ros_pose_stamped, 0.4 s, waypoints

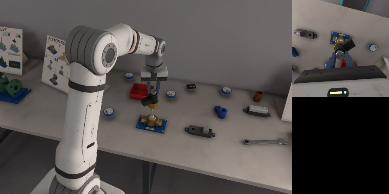R 572 -32 230, 1 0 -100, -45 89 0, 28. Base. Camera -113 -298 849, 68 30 -67, 41 -91 1
pose: {position: {x: 0.5716, y: -0.0316, z: 0.2303}, orientation: {x: -0.232, y: 0.973, z: -0.001, w: 0.004}}
gripper: {position: 0.0282}
base: {forward: 0.0000, left: 0.0000, turn_left: 0.000}

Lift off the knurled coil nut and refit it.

pose: {position: {x: 0.5666, y: -0.0311, z: 0.2259}, orientation: {x: -0.232, y: 0.973, z: -0.001, w: 0.002}}
gripper: {position: 0.0000}
base: {forward: 0.0001, left: 0.0000, turn_left: 0.000}
